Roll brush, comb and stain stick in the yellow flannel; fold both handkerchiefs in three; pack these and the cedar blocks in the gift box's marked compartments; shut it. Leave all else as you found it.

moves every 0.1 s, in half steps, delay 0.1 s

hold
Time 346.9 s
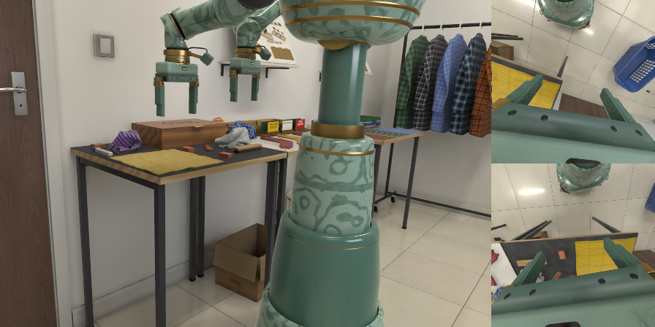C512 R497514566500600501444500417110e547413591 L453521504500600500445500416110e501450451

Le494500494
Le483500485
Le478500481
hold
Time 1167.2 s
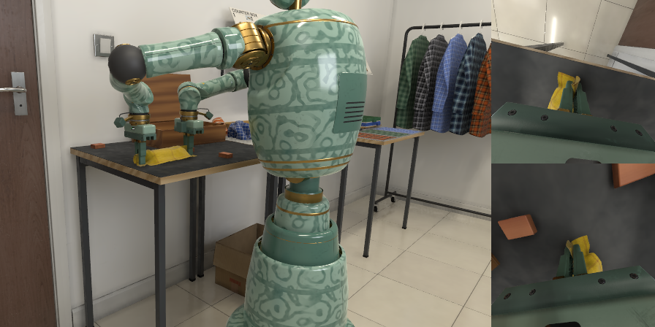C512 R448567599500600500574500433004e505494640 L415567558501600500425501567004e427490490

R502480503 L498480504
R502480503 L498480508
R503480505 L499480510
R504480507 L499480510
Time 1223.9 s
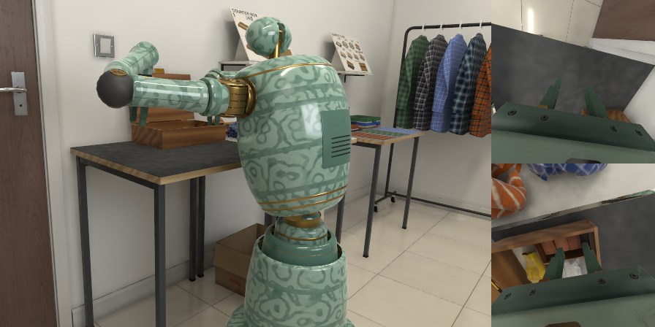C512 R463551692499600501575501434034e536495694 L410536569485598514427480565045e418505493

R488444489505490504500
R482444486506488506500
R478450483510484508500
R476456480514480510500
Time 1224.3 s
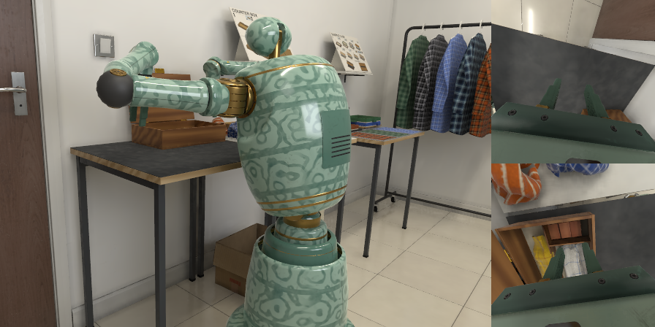C512 R460539689495600505580507441034e535488692 L410536569485598514427480565045e418505493

R472458478515478512500
R471458476514478510500
R471462476514480510500
R476468480513484509500
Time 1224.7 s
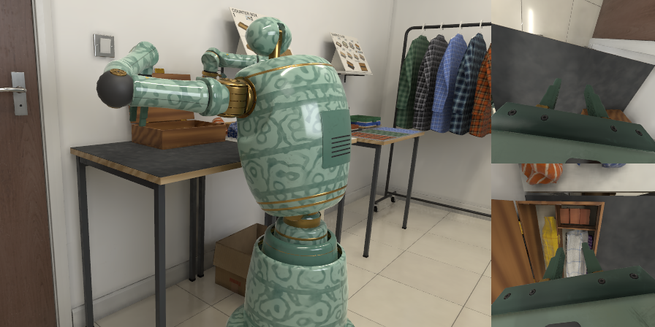C512 R454530684485598514588520456034e533483689 L410536569485598514427480565045e418505493

R482476486509488506500
R486482490505492504500
R494490494502496503500
R501496497501498502500
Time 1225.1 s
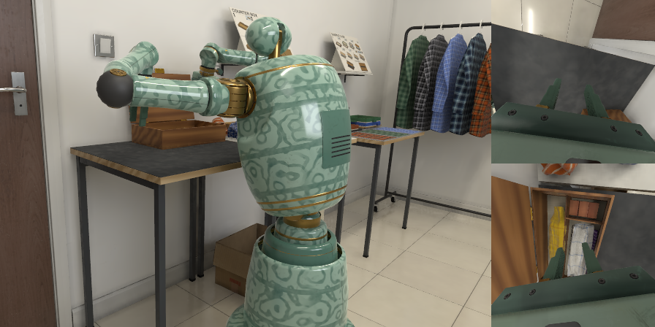C512 R450525681480596519590526465034e531480686 L410536569485598514427480565045e418505493

hold
hold
R496494500506496501532
R491488501511492503500
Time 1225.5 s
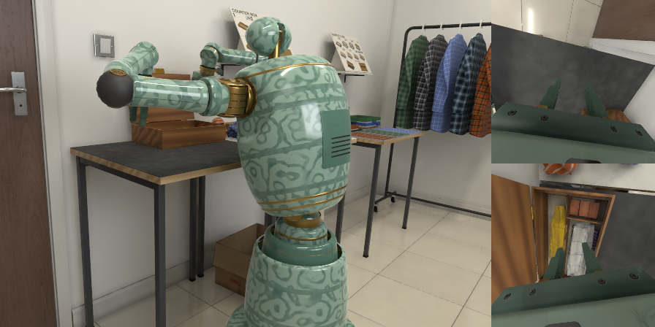C512 R450525681479596519590526466034e532480686 L410536569485598514427480565045e418505493

R487482499517486504500
R483478499522480505500
R481474500523480507500
R480474498523480507500
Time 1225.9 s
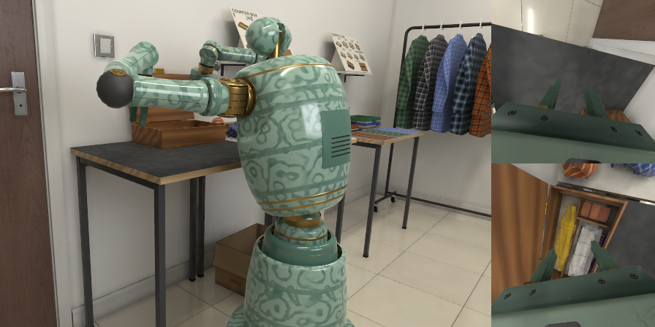C512 R446521681473592530592533481066e531477684 L410536569485598514427480565045e418505493

R480474498524480508500
R478474499526480507500
R478474499525480506500
R480472498523480507500
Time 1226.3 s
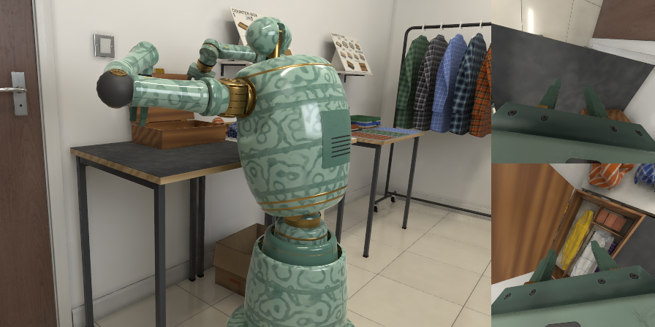C512 R441515681463583541592540502066e530474682 L410536569485598514427480565045e418505493

R480472498523478507500
R480474498523478507500
R480474498523480507500
R478474499525480506500
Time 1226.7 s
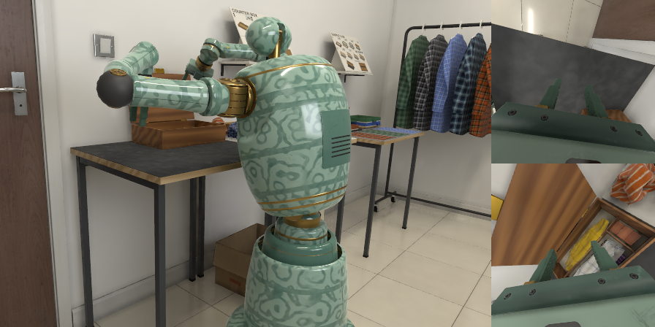C512 R436509681452573548588542524066e530472681 L410536569485598514427480565045e418505493

R479476501525480506500
R478476502524482508500
R478476507526486507500
R478478507529490505500
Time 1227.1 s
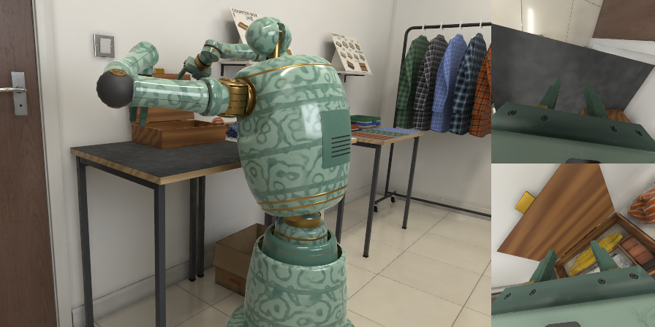C512 R431504681441561554581539544066e531471680 L410536569485598514427480565045e418505493

R476478508531492504500
R476478510531492504500e489486483
R477478512531492504500
R478478514532492506500
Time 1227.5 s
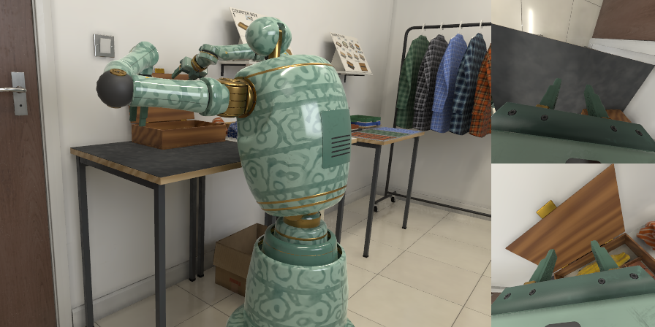C512 R426499684436545562576529557066e528468677 L410536569485598514427479565045e418505493

R477480512530492507500
R477480512529492505500
R479482511531494504500
R478482509531494504500
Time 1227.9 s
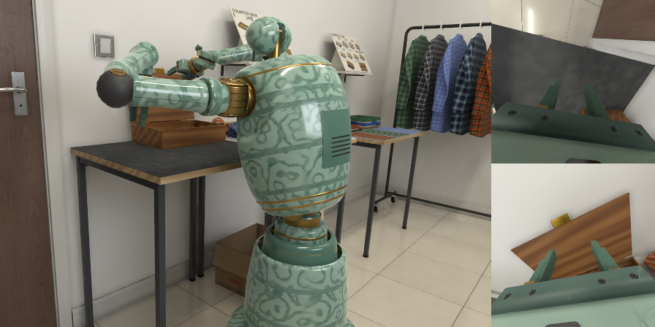C512 R421495687431527567572517567066e526468675 L410536569485598514427480565045e418505493

R479482511531492504500e489490483
R480486513529492505500e487468461
R474484519522494505500e483472459
R466484524515496502500e479494473
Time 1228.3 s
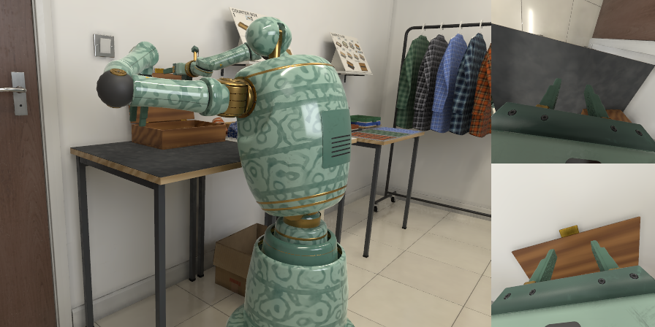C512 R415492689426509567568503574066e523465670 L410536569485598514427480565045e418505493

R466494529e476512489
R470500528
R476500522
R482500516
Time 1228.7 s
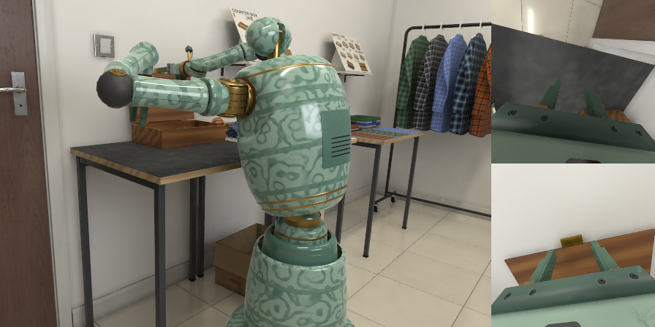C512 R408490695426506567567500574066e518466667 L410536569485598514427480565045e418505493

hold
hold
R502498499501500502500
hold
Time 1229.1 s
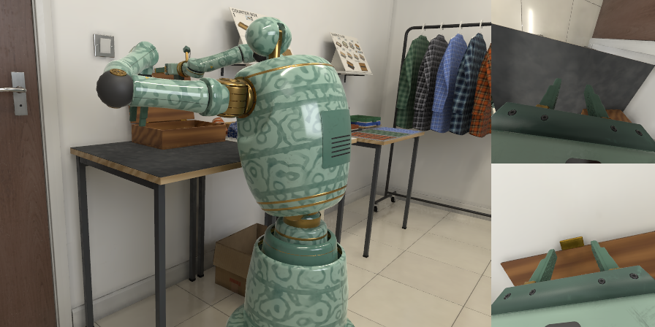C512 R406490697426506567567500574066e517469667 L410536569485598514427479565045e418505493

hold
R495496503500500500494
R488494507501500502500
R486496509
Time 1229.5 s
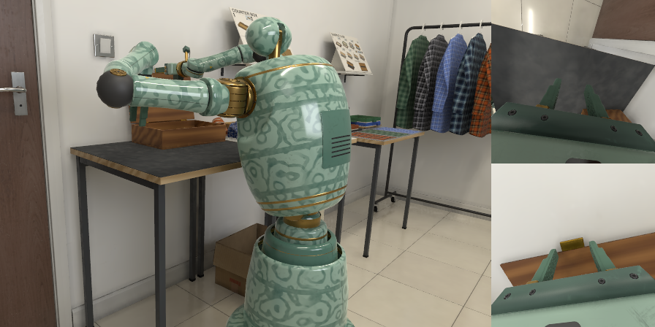C512 R405490697426505567567500574060e516469667 L410536569485598514427479565045e418505493

R488498510501500502500
R488498510
R489498509
R494498506
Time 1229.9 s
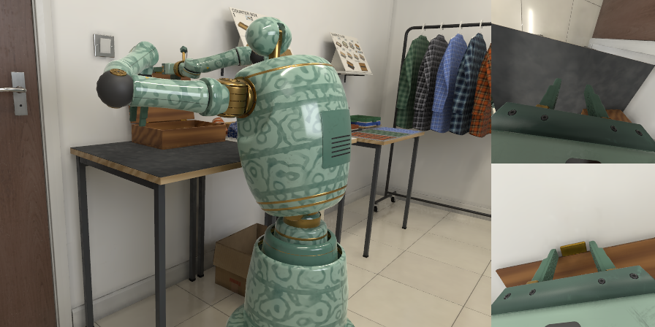C512 R402490700426504567567501574060e514472667 L410536569485598514427479565045e418505493

R499498503
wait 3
R500498500
hold
R500498500
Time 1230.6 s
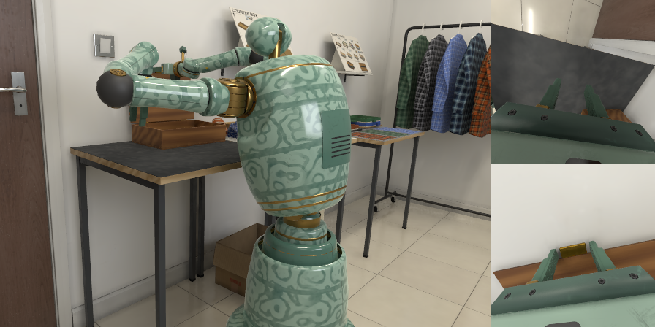C512 R401490701426504567567501574060e513473667 L410536569485598514427480565045e418505493

R500498500
R500498500
R498498501
hold
R500500500
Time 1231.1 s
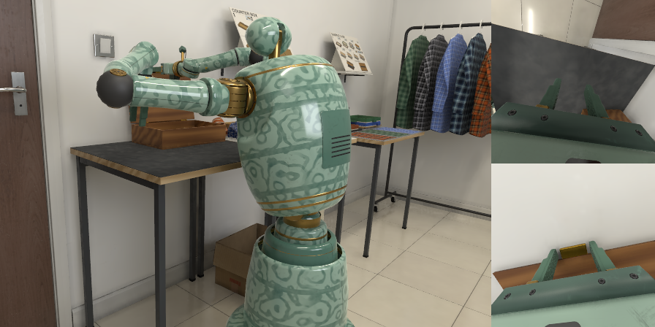C512 R400490701426504567567500574060e512473667 L410536569485598514427480565045e418505493

R500500500
hold
R500498500
hold
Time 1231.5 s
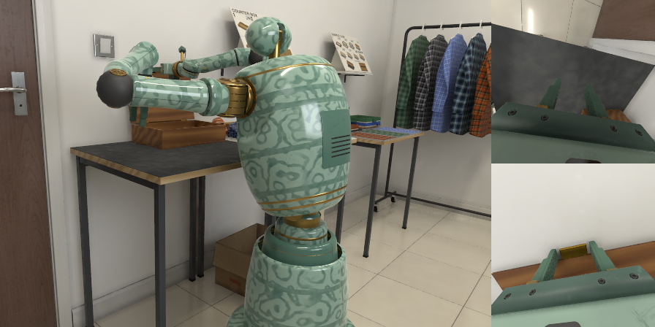C512 R400490701426504567567500574060e512474667 L410536569485598514427480565045e418505493

R500498500
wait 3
R501498502500500500496
hold
R502498499500500500496
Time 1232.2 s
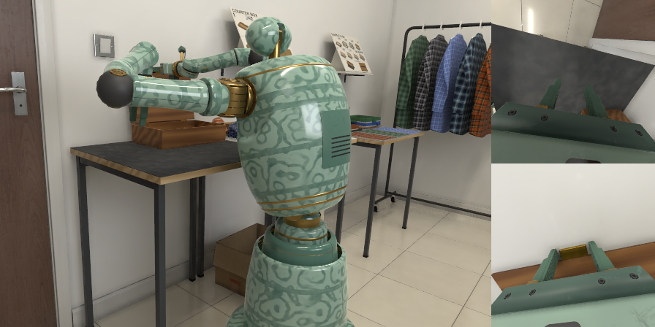C512 R400490702426504567567501574056e512474667 L410536569485598514427479565045e418505493

R501498497500500500496
R502498499501500502496
R502498499501500502496
R500500500500500500496
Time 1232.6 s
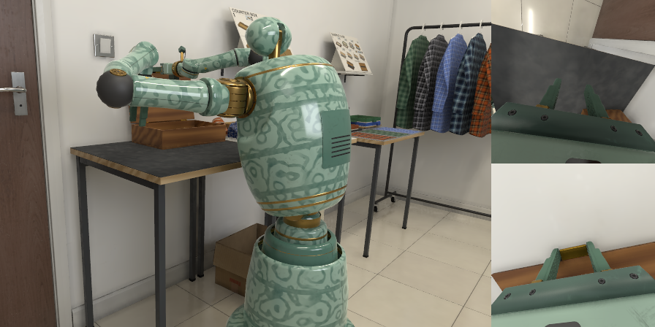C512 R400490701426503567567501574050e512474667 L410536569485598514427480565045e418505493

hold
R500500500500500500496
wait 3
R503500498499500498500
R507498496
R511498491499500498500
R512498490499500498500
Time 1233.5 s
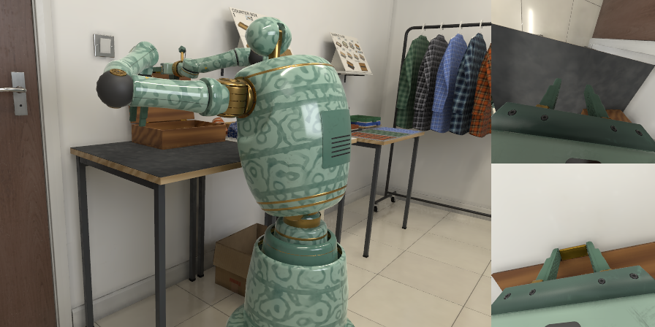C512 R400490701426504567567500574050e512474667 L410536569485598514427480565045e418505493

R515498486498500497500
R518498484497500495500e515478498
R522500482495500496500e516474495
R524500478495500496500
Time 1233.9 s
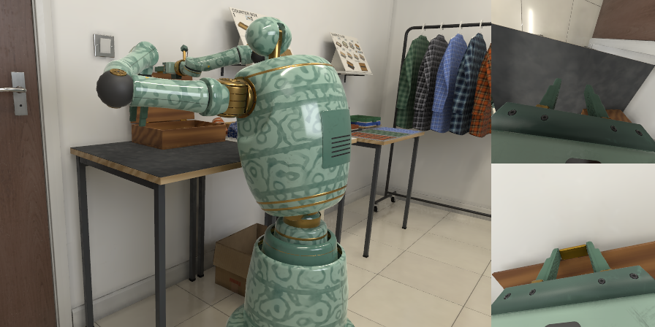C512 R403489698426506567567500574050e515470667 L410536569485598514427480565045e418505493

R529500475494500494500
R532502473494500494500
R536504470494500494500
R536506468493500493500
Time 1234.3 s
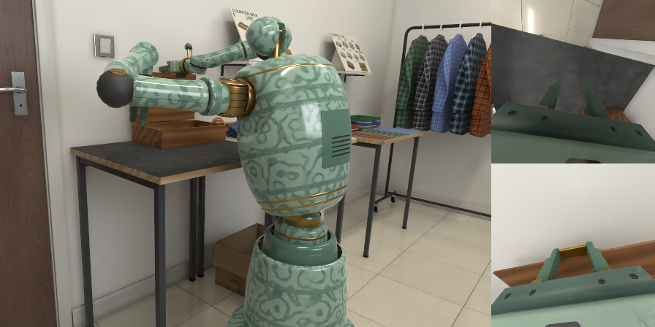C512 R409489693426511566567500575050e520464666 L410536569485598514427480565045e418505493

R538510467493500493500
R541512464493500493500
R541516464493500493500e522474491
R540518466493500493500
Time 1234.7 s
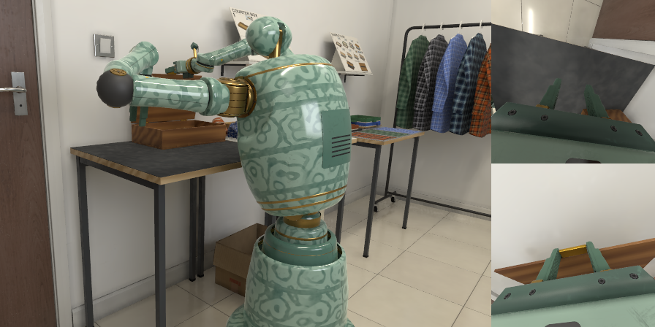C512 R418491685427517566567500575050e525459666 L410536569485598514427480565045e418505493

R536518468493502493500
R532518473493500493500
R527516479496500493500
R521512484497502495500
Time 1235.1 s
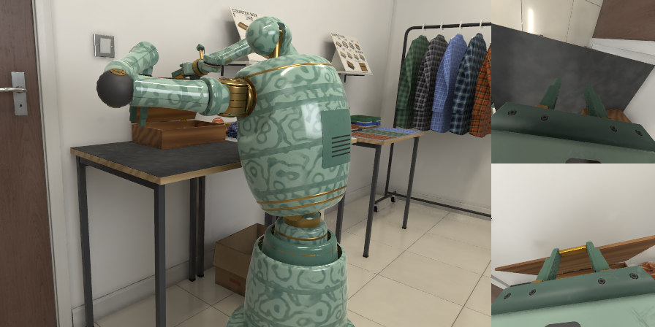C512 R426496678428524565567501575050e529455665 L410536569485598514427480565045e418505493

R510506494498500497500
hold
hold
R510506494499500498500
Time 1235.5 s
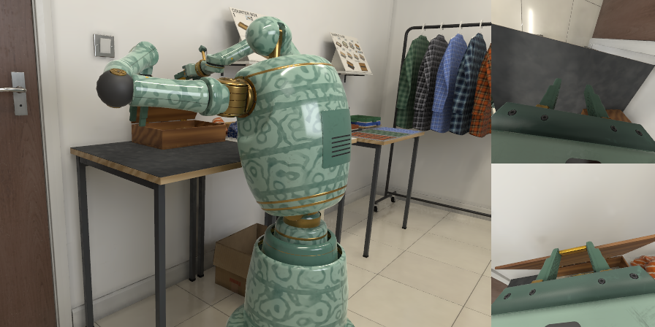C512 R428497676428527564567501574050e530454665 L410536569485598514427479565045e418505493

R518512487498500497500
R523518481497500495500
R527524476496500493500
R531530474493500493500e505492492
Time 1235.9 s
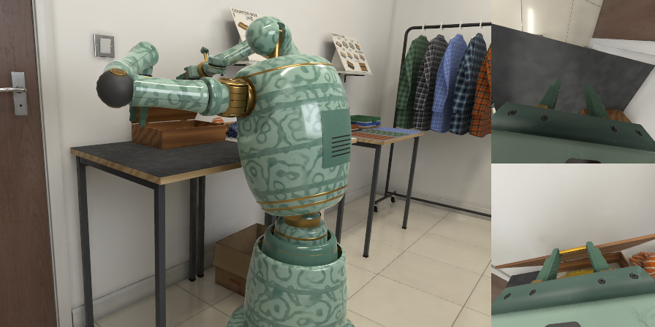C512 R431500673429529564567501575050e531454665 L410536569485598514427480565045e418505493

R532534473492500491500
R534540471492500491500
R534546471492500491500
R532550473492502491500
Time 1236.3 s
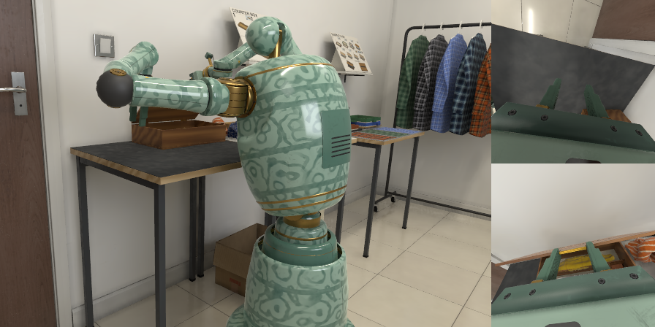C512 R438508667430537562567501575050e532452664 L410536569485598514427480565045e418505493

R529552475492500491500
R527554479494500490500
R525556480494502490500e482510497
R522556482493502493500e479512497
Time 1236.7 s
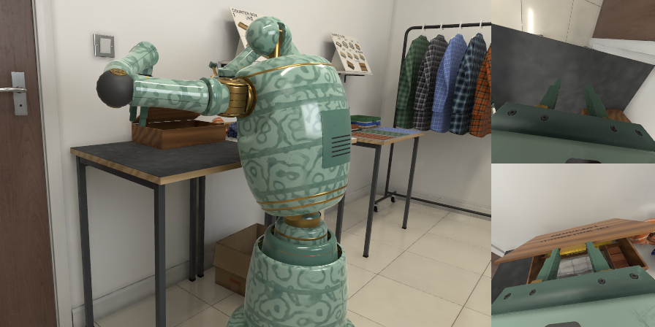C512 R445520661433545559567500575050e530454664 L410536569485598514427479565045e418505493

R519554486493500493500e479516501
R514548489495500492500
R512544493495502492500
R510540494496500493500
